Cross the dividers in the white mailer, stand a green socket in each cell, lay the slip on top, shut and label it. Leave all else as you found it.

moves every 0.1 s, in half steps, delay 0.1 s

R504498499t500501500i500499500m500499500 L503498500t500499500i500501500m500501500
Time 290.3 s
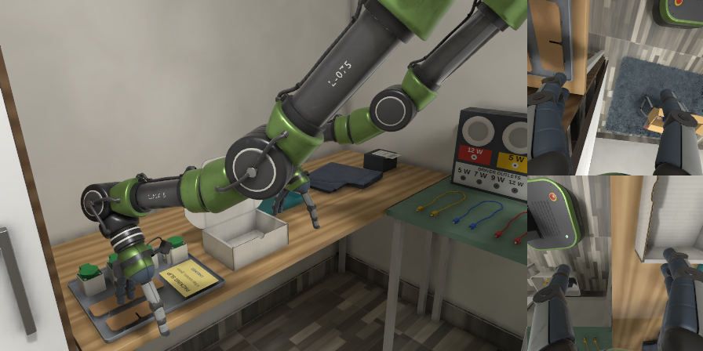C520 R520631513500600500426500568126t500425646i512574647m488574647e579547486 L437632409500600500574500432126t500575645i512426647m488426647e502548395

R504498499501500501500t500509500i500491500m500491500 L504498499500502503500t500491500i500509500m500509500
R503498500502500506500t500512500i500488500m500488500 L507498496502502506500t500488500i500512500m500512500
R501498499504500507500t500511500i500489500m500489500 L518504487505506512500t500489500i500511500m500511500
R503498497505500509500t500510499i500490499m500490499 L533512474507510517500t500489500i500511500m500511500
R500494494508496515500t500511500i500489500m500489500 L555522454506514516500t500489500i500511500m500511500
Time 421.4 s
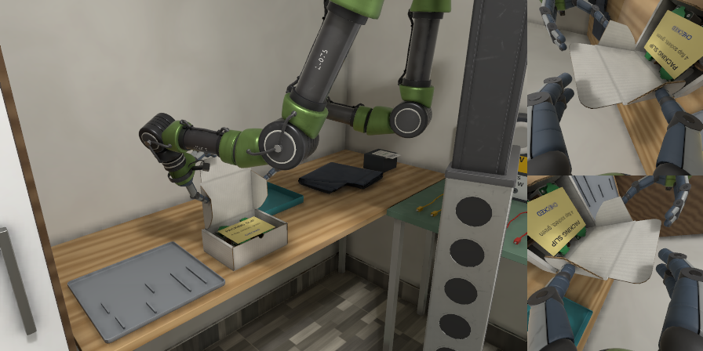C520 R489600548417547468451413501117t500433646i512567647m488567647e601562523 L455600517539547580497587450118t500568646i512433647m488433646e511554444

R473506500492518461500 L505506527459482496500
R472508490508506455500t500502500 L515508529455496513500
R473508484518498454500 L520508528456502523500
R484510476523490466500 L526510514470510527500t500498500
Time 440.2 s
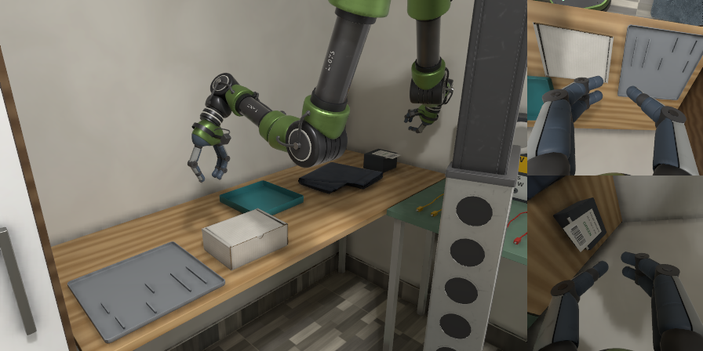C520 R655603676470553579481415550018t500482646i512517647m488517647e628548565 L460593503496600496427495432033t500525645i512475646m488475646e528557451

hold
R499496496
hold
L500498497
hold
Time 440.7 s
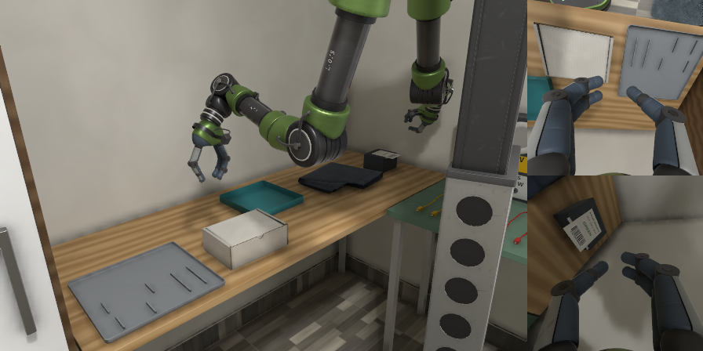C520 R655603676470553579481415550018t500482646i512517647m488517647e628548565 L460594503496600496427495432033t500525645i512475646m488475646e528557451

hold
R500500497 L500500497
R500508497e500508503 L500510497e500510500
R500524497e500524503 L500524497e500524500
R500542497e500540503 L502544496e500542500
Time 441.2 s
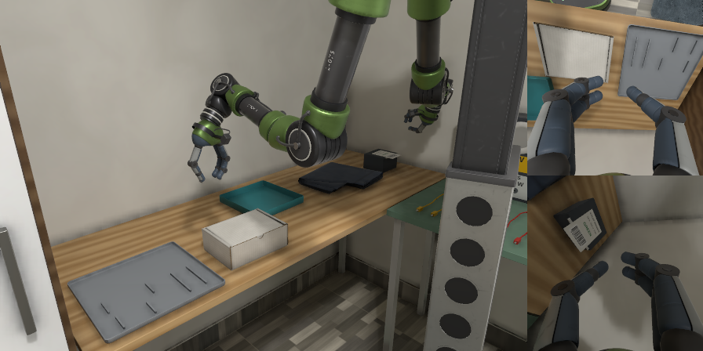C520 R655603676470553579481415550018t500482646i512517647m488517647e628549565 L460594503496600496427495432033t500525645i512475646m488475646e528558451

R500558497e501550504 L500560497e501552499
R500564497e501554504 L500566497e501556499
R500562497e501554504 L500564497e500556500
R500556497e500554503 L500558497e500556500
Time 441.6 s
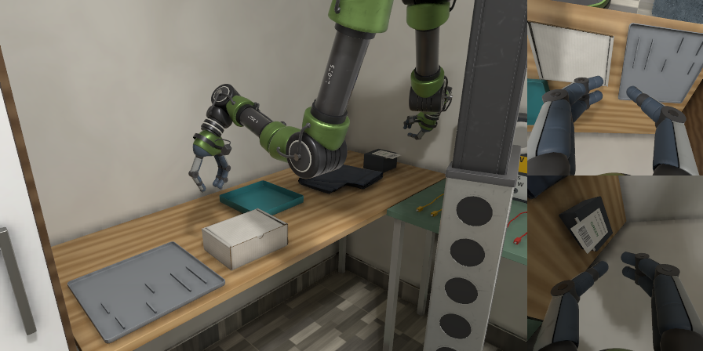C520 R655613676469553579481415550018t500482646i512517647m488517647e628557565 L460603503496600496426495432033t500525645i512475646m488475646e528566451

R500552497e500554503 L502554496e500556500
R500552497e500554503 L502554496e501556501
R500552497e500554503 L500552497e501556501
R500552497e500554503 L501552499e500556503
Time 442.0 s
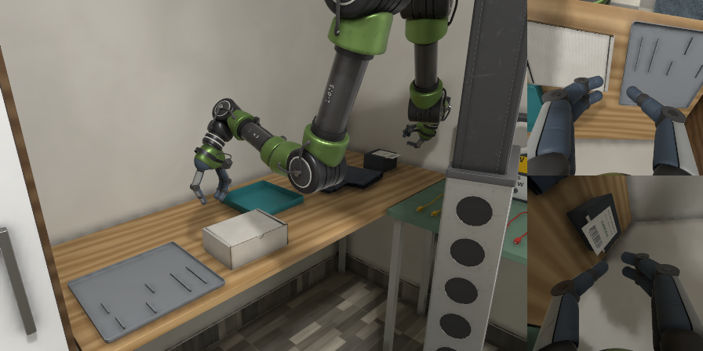C520 R655622676469553579481415550018t500482646i512517647m488517647e628566565 L460612503496600496427495432033t500525645i512475646m488475646e528575451

R500550497e501556501 L501552499e500556503
R500542497e500556500 L501544499e500556503
R500528497e500546500 L500530497e498544504
hold
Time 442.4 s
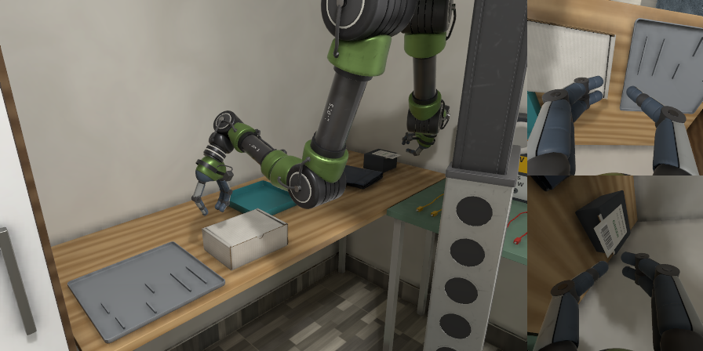C520 R655630676469553579481415550018t500482646i512517647m488517647e628575565 L460621503496600496427495432033t500525645i512475646m488475646e528584451

hold
hold
hold
R497520505t500502500i500499500
